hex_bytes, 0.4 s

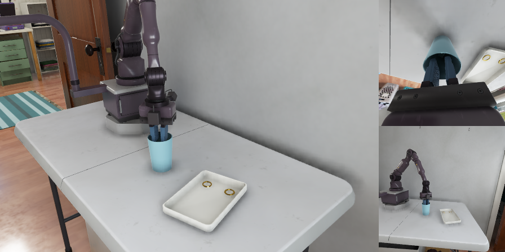R -98 401 845, 1 100 0, 98 -1 -19, 16. Camera 1246, -1 40 92, 100 2 0

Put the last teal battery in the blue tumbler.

7FE8044E580F8057FF66A
